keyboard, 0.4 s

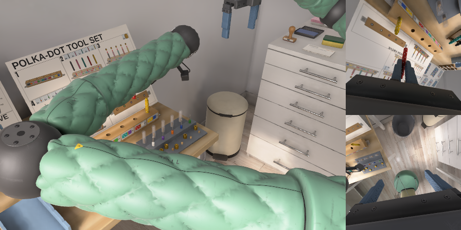R 199 311 867, 0 100 0, 76 0 65, 110. L -113 458 791, -69 71 14, -21 0 -98, 11. Camera 620, 0 59 81, 100 -1 0

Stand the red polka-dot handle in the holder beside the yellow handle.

L> d4 f42 w12 x11
